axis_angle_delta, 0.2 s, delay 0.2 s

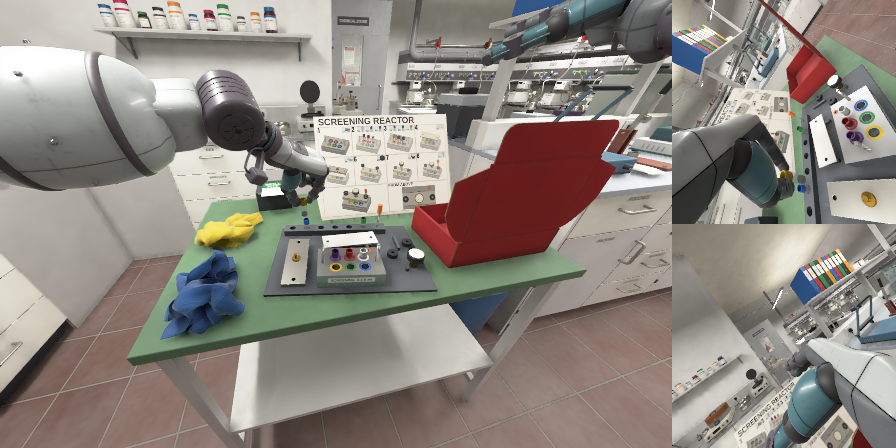R 650 -363 452, 78 57 -26, 62 -75 24, 119, tips 21 -14 152, 30 130 154, 6 130 155. L 762 -33 165, 43 8 -90, -32 95 -7, 3, tips 21 -41 153, 24 -72 155, 9 -56 79. Camera 264 -17 404, 83 -16 -54, -19 -98 0

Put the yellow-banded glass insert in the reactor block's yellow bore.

right position: 0.0 0.0 0.0
left position: -9.1 -3.8 -0.2; rotation: 0.00 0.04 -1.00 12.8; gripper: 0.0; thumb: 0.1 -1.1 -0.3; index: 0.2 1.1 -0.3; middle: 0.0 0.0 0.0
